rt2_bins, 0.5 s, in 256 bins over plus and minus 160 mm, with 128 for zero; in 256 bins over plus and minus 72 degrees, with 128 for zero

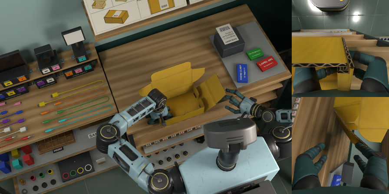R 419 -218 868, 78 52 -33, 28 18 94, 71, tips 18 -44 131, 19 43 131, -19 44 131, -19 -44 131. L 460 115 814, 0 -1 -100, 1 100 -1, 6, tips 19 13 108, 19 -9 106, -19 -9 106, -19 13 108. Base. Camera -290 302 2504, 46 -9 -88, -32 -94 -8

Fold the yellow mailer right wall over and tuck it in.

0 134 135 138 125 131 153 85 128 128 128 128 129 128 128 128 128 128 128 128 128 128 128 128 128 128 255 128 128 128 128 128 128 128 128 128 128 128 128 128 128 128
